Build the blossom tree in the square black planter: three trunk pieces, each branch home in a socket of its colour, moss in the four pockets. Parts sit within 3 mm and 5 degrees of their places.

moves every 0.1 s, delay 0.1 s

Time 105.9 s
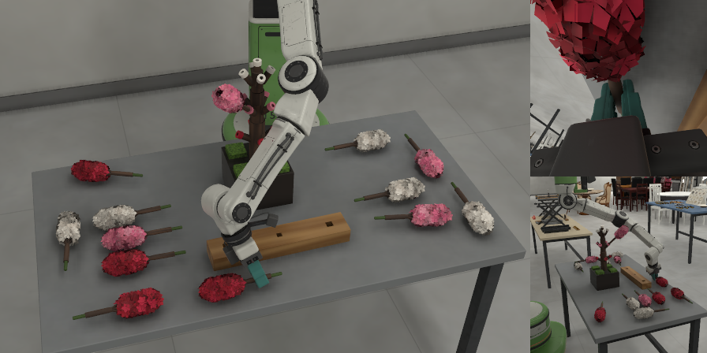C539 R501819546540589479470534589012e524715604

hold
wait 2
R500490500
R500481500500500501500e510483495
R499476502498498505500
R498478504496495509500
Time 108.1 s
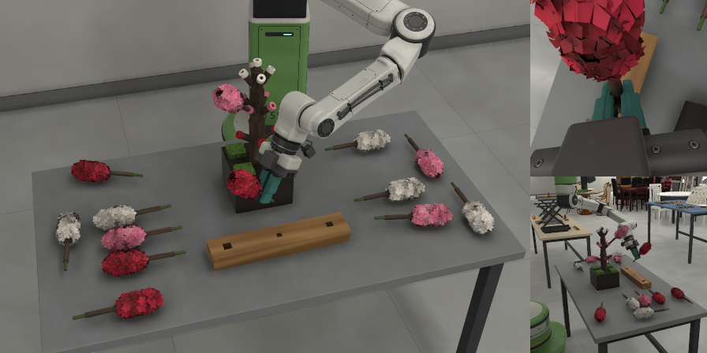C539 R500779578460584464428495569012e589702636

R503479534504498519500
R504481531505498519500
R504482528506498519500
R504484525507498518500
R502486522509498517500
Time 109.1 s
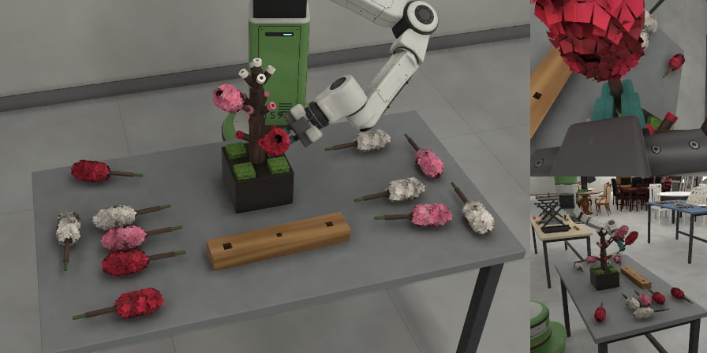C539 R503764602419554477443436551012e599718680

R497501512513497509500e497508510
R496504512509497506500e498505509
R497506512505498503500e498504509
R498504508e498503506
Re499501502
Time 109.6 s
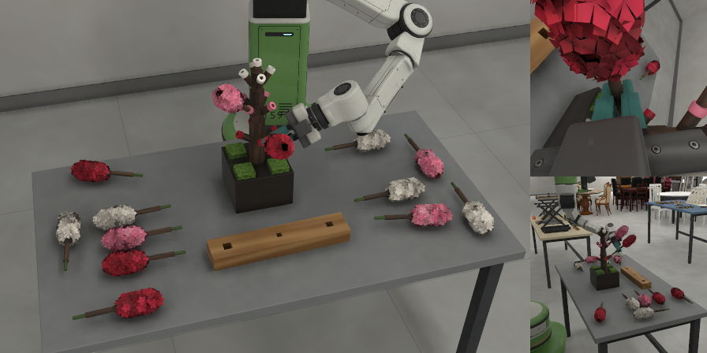C539 R502765609414547482449422536012e598723687

R500500500500501500500
R500500500
R500500500500500500500
hold
R500500501
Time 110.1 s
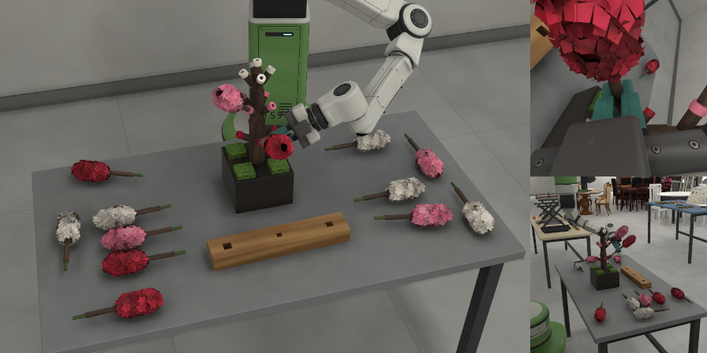C539 R502766609414547483450422536012e597723687

R499502504500499500500
R499504506
R498505508
R498505508
R498503506
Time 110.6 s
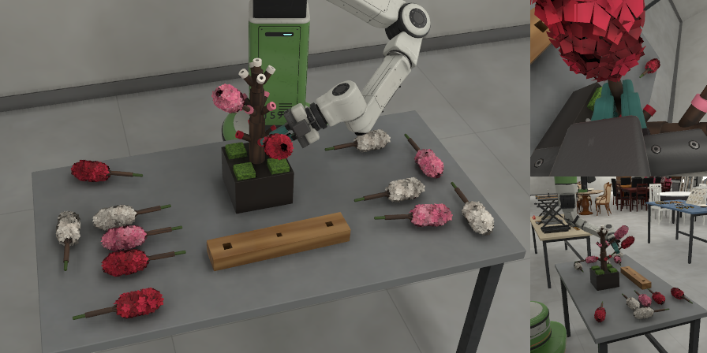C539 R501767611414547482449422536012e597724689

R499502503
hold
hold
R498504505500501500500
R497507509
R496509511
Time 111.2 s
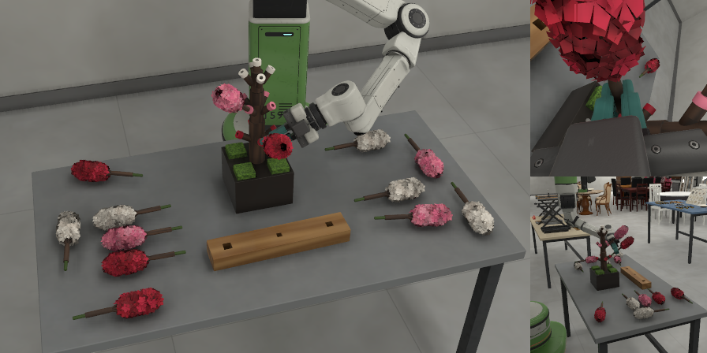C539 R501768612414547481450421536012e596725691

R496509511e500500504
R497508510
R497507508
R498506505
hold
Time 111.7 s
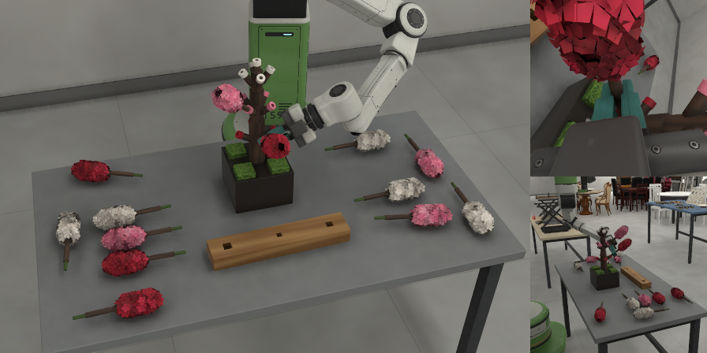C539 R499771616413546482450421536012e596726694

R499504503
hold
hold
R499502501501501499520
R500500500
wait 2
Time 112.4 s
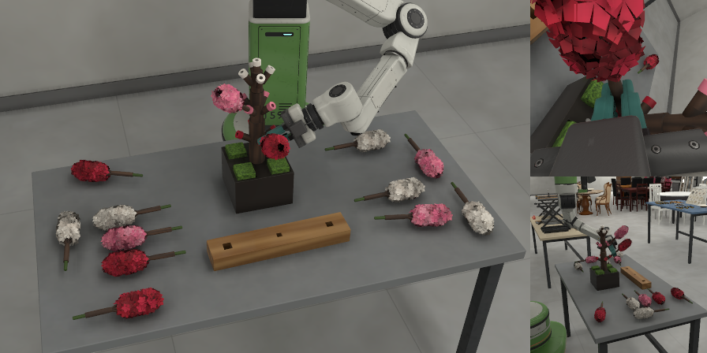C539 R499771617413547482450421535012e596725693

hold
hold
hold
hold
hold
R510494502
